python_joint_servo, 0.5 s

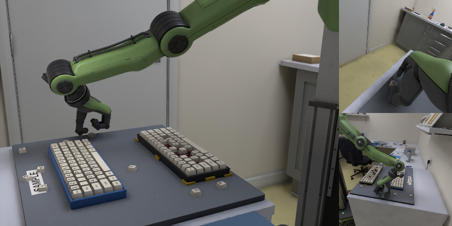R joints 42 38 24 -104 157, 359 -595 22, -7 -24 -97, -99 14 3, 14, tips 17 27 106, 17 68 108, 6 43 74, -10 40 66. Torso joints 790. Base. Camera 994 187 364, -75 -60 -28, -62 78 1
arm.servo_j([0.726, 0.669, 0.425, -1.824, 2.739])
arm.gripper.move(0.014)
arm.move_thumb(0.017, 0.027, 0.106)
arm.move_index(0.017, 0.068, 0.108)
arm.move_middle(0.006, 0.043, 0.074)
arm.move_ring(-0.010, 0.040, 0.066)
torso.move(0.790)
base.move(0.000, 0.000, 0.000)

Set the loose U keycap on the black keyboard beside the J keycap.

arm.servo_j([0.752, 0.666, 0.346, -1.750, 2.739])
arm.gripper.move(0.012)
arm.move_thumb(0.017, 0.028, 0.106)
arm.move_index(0.017, 0.065, 0.108)
